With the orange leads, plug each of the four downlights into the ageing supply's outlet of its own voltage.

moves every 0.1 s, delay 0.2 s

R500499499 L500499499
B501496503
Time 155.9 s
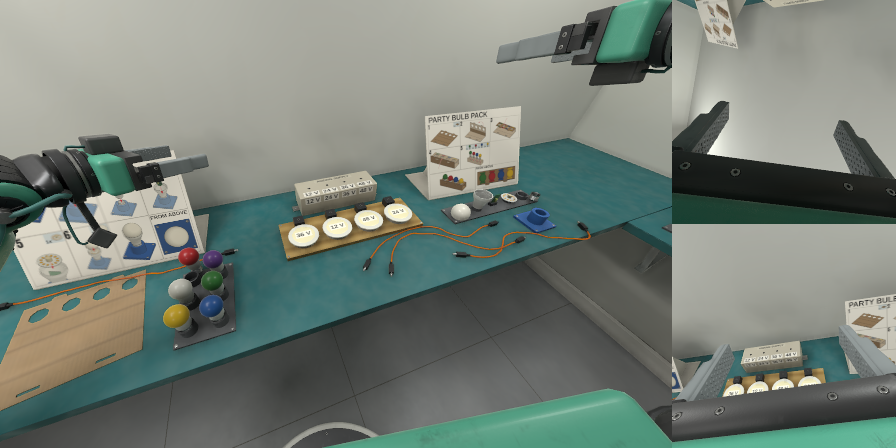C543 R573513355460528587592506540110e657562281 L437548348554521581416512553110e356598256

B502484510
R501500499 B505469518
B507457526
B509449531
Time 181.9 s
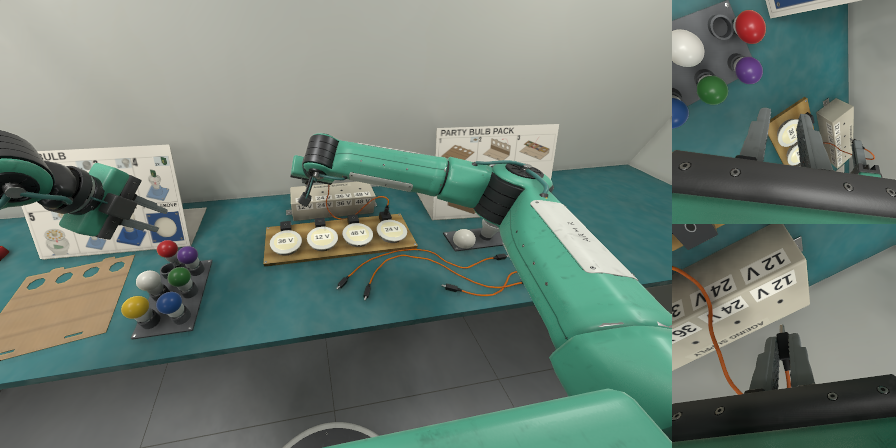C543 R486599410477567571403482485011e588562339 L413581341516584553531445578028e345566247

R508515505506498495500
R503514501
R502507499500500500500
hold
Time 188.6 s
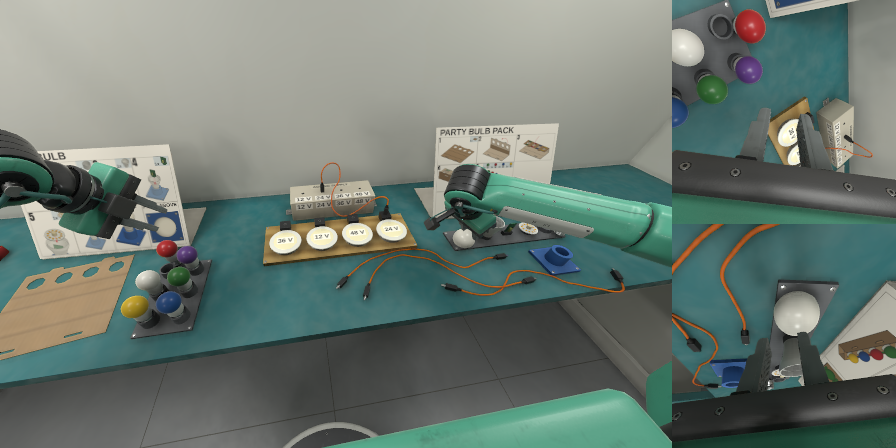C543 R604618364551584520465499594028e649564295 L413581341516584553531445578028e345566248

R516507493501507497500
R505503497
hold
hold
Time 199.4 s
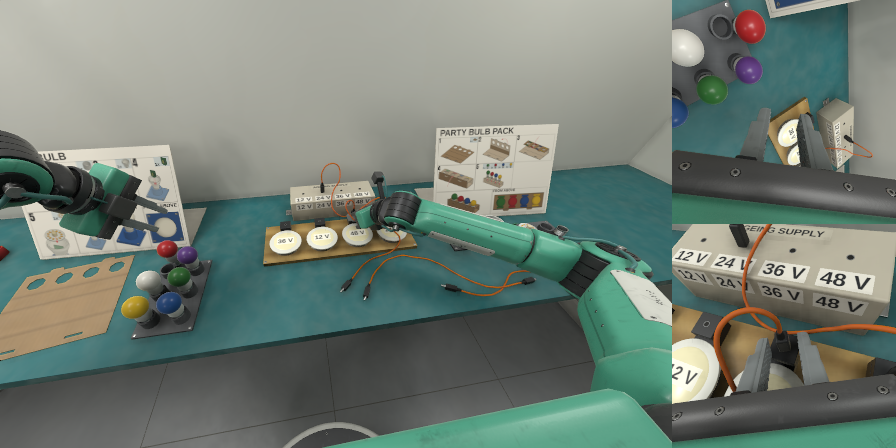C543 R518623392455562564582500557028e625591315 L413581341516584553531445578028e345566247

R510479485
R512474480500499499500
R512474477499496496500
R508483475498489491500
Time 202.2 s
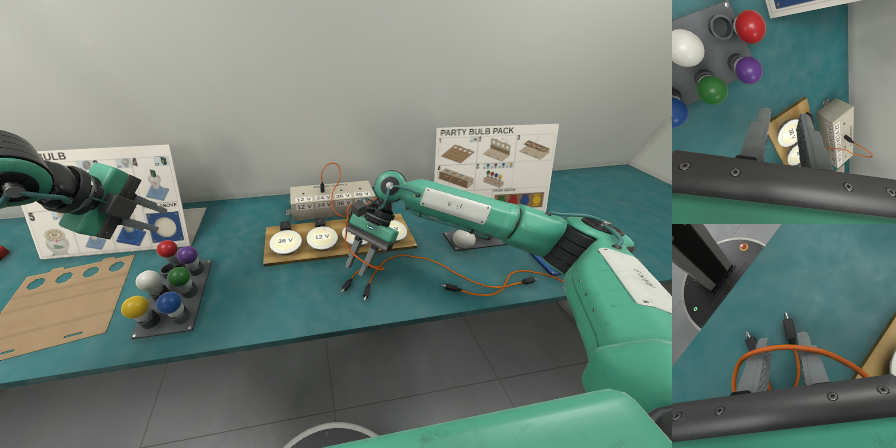C543 R515622339463579452421500561028e618583323 L413581341516584553531445578028e345566248

R489517492490495508500
R490521491491496507500
R493519492495497504500e492512500
R497513495
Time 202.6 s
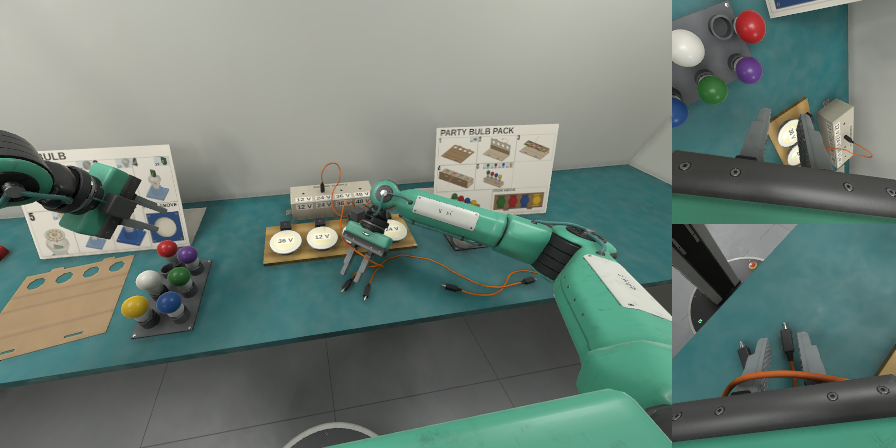C543 R511629336459569440417500556028e614590322 L413581341516584553531445578028e345566247

R499506497
hold
hold
R500500499500500500472
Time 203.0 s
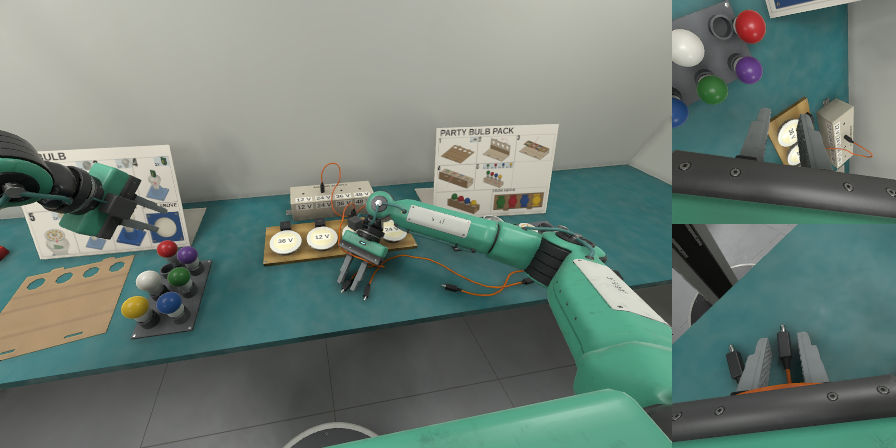C543 R510633335459568439417499555028e613592323 L413581341516584553531445578028e345566248

hold
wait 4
R500499499
R500495499
R500483499
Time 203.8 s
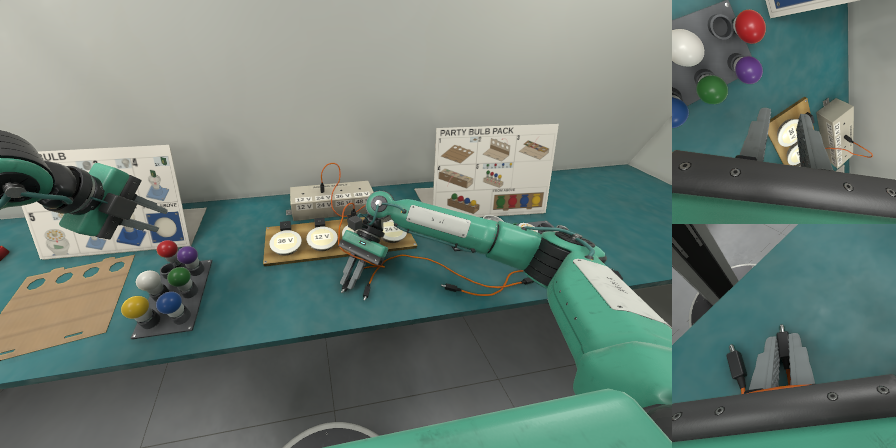C543 R510633335459568439417500555011e613592323 L413581341516584553531445578028e345566248

R501472502502500500500
R503468512508499500500
R505470524515497500500
R507477538524495500500
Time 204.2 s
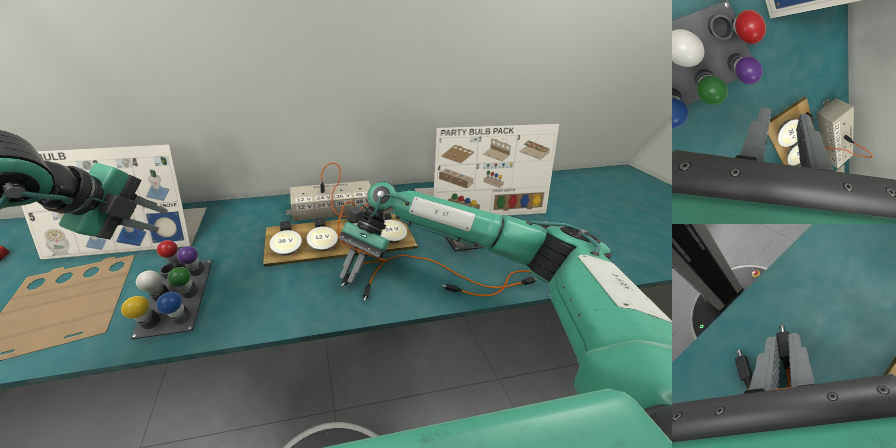C543 R511623338459571442416496555011e614587324 L413581341516584553531445578028e345566248

R509483551532494499500
R510484558536492498500e499474507
R510484560537491497500e499475506
R510484561537491495500
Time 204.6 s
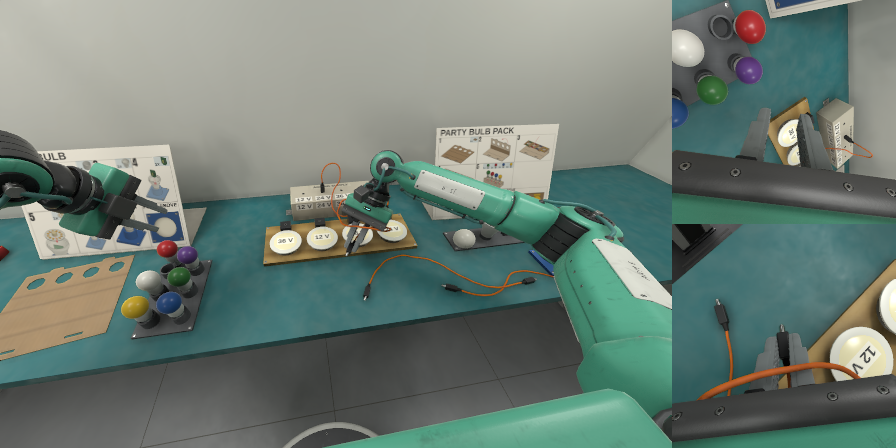C543 R514614358465590474411477540011e614576327 L413581341516584553531445578028e345566247

R511483560537491493500
R511482560537491491500
R511481560536491490500
R511480560536491489500
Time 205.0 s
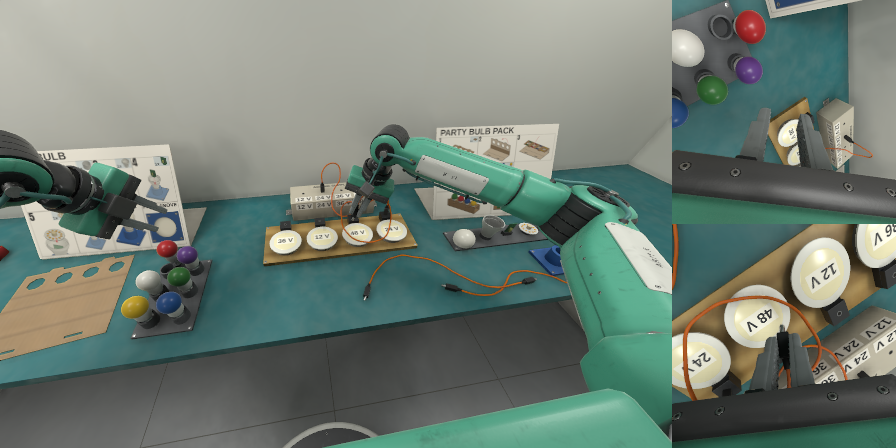C543 R519607385475594522405472511011e613568329 L413581341516584553531445578028e345566247

R510480558535492488500
R509485552531493487500
R508492543526495488500
R505506527517497493500
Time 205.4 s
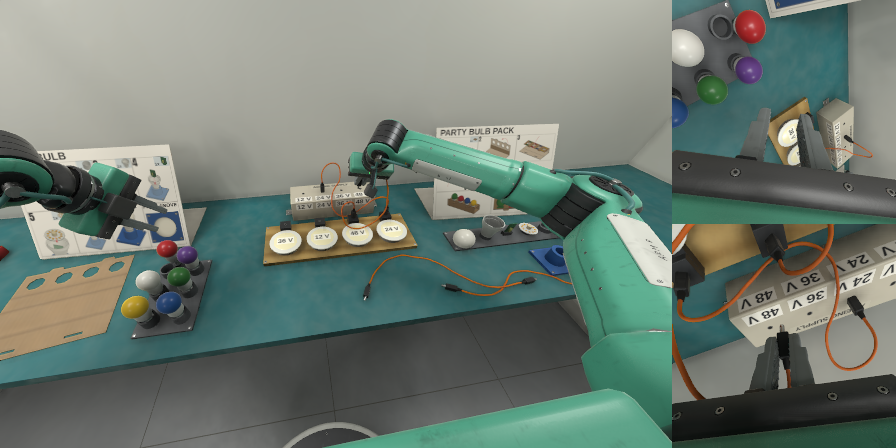C543 R523599411485577563401490489011e611565330 L413581341516584553531445578028e345566248

R503516512508498497500
R502515503503499499500
R501507500
hold
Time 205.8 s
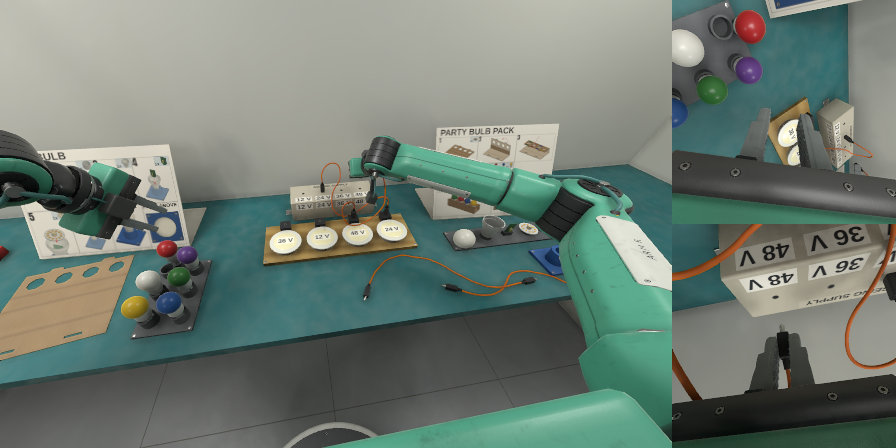C543 R524604418488566574401500484011e611567330 L413581341516584553531445578028e345566247

R500500499
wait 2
R501502499
R502506499
R502511500
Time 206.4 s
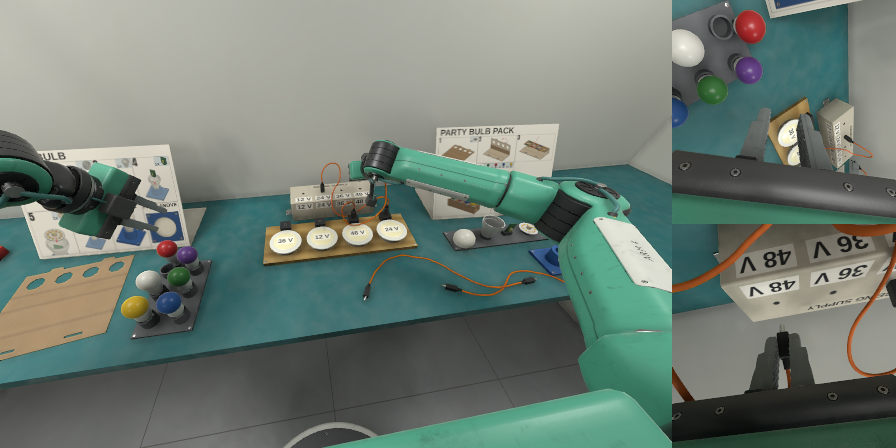C543 R524604418488566574401500484011e611568330 L413581341516584553531445578028e345566247

R502514500
R501514499
R501512499
R501510499
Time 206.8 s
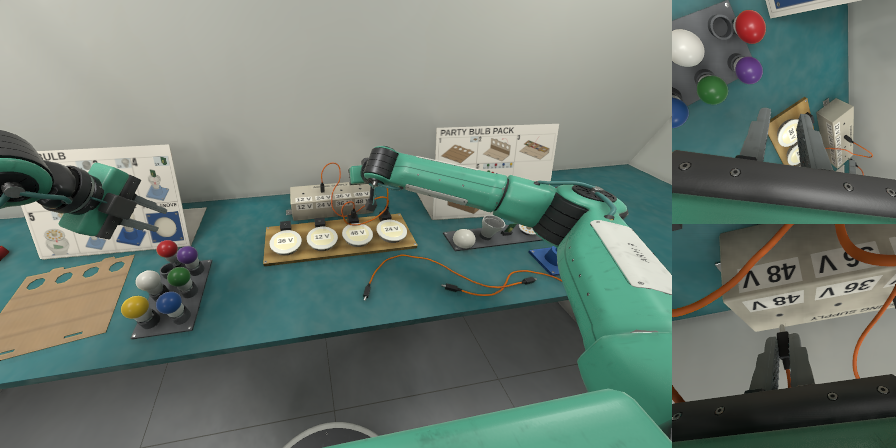C543 R525610419488566574401499484011e611571330 L413581341516584553531445578028e345566247

R501511499
R501514500
R501517500
R501518500498501499500
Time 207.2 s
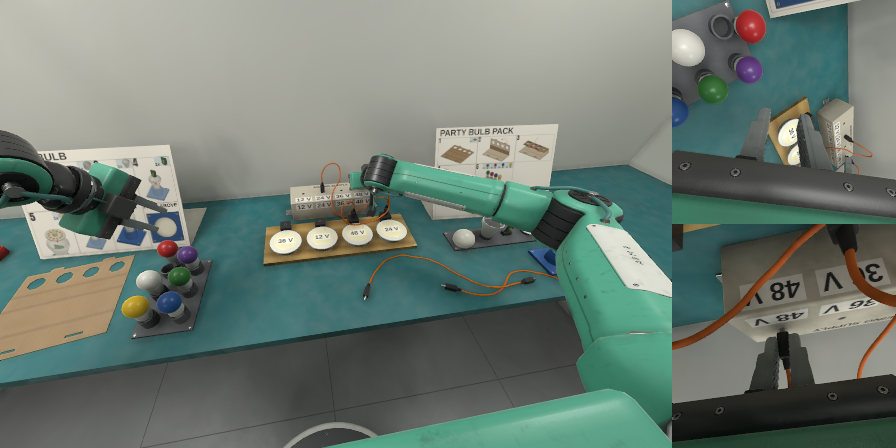C543 R525612419488565575401500484011e611572330 L413581341516583553531445578028e345566248

R501519500
hold
hold
R501519500495500499500
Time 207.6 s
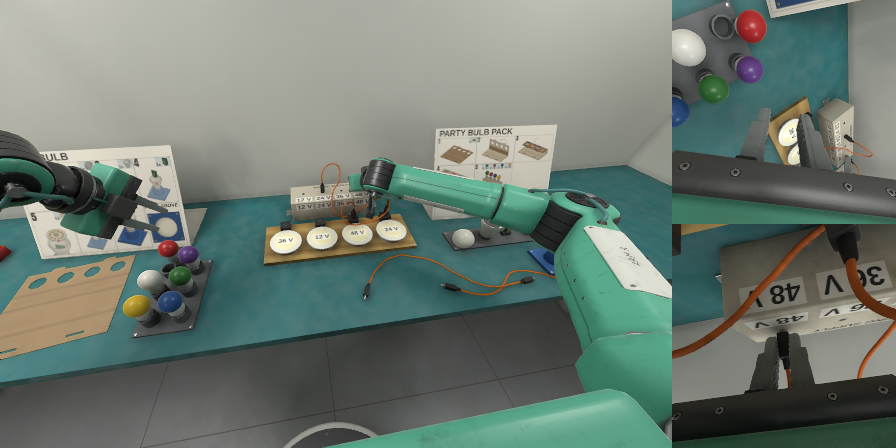C543 R525613420488563577401500485011e611573331 L413581342516583553531445578028e345566249

R501519500494500499500
R501519501493499499500
R501519501493499499500
R501519501493500499500
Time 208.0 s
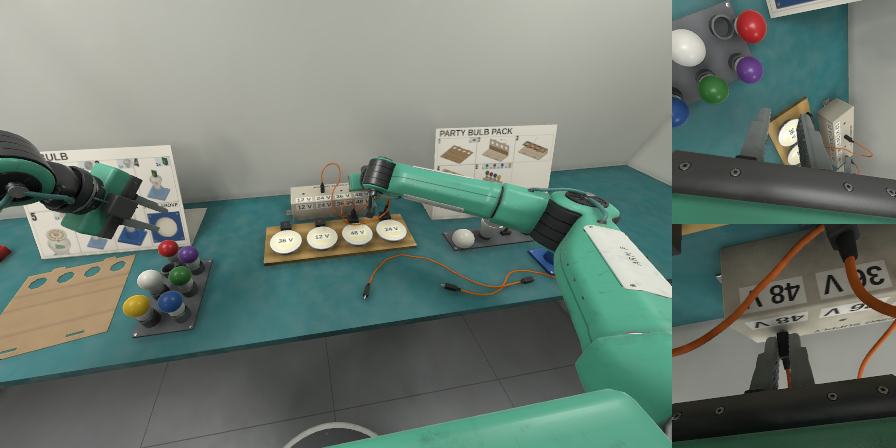C543 R525613420489564576401500485011e610573331 L413581342516583553531445578028e345566249

hold
R501516500
hold
hold
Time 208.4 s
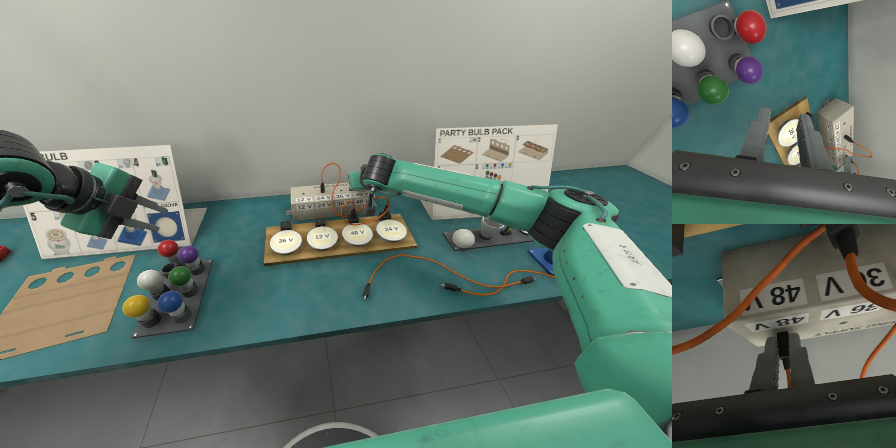C543 R525614420489567573401500485011e610572331 L413581342516583553531445578028e345566249

R501512500
R501508500
R501504500
R501500500
R501499500
R501498500499500500500
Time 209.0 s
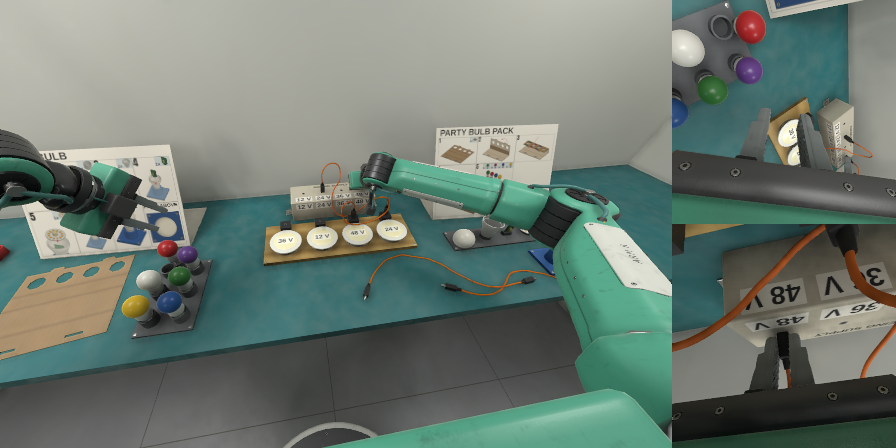C543 R525613419489569572401500485011e610571330 L413581342516584553531445578028e345566248

hold
hold
R501498500501500500517
hold
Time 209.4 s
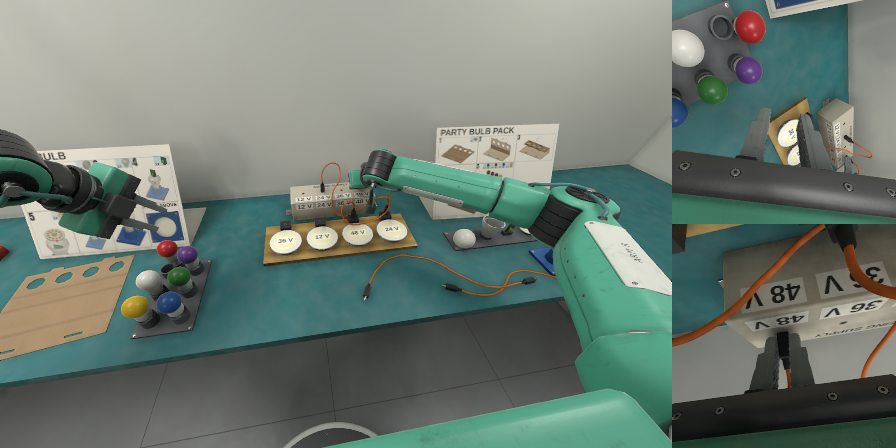C543 R525613419489570570401500485011e610571330 L413581341516584553531445578028e345566248

hold
hold
R500499499
hold
hold
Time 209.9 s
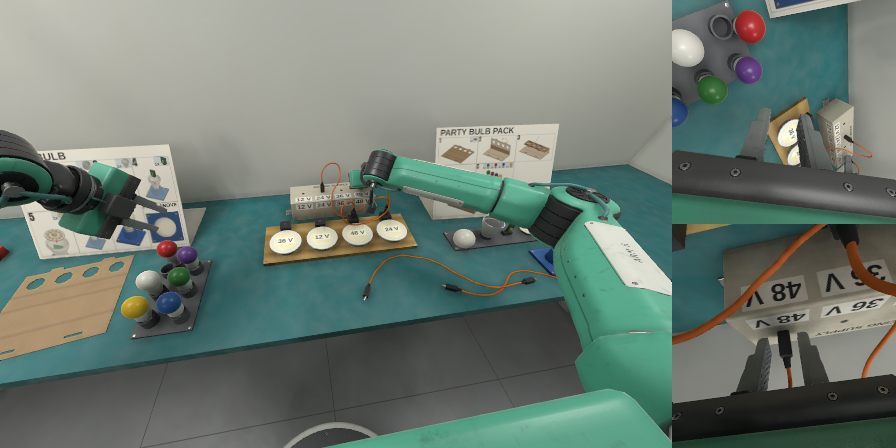C543 R525613419489570571401500485028e610571330 L413581341516584553531445578028e345566247

R501498498
R501495496
R502486491
R504478484
R507473478499501500500
R511472474498503501500
